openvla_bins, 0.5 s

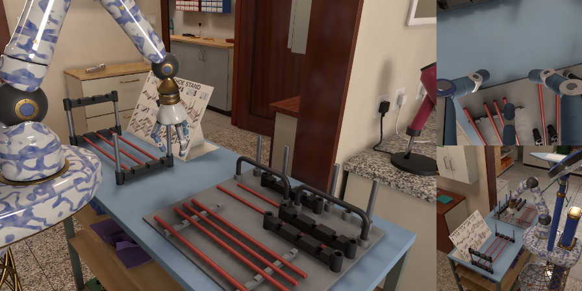R -129 4 1031, 6 87 49, 100 -5 -3, 62, tips 0 -39 147, 34 19 147, -33 19 147. Base. Camera 1366, 2 -92 -40

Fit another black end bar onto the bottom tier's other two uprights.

200 172 78 122 85 100 111 128 128 128 128 128 128 128 128 128 128 128 128
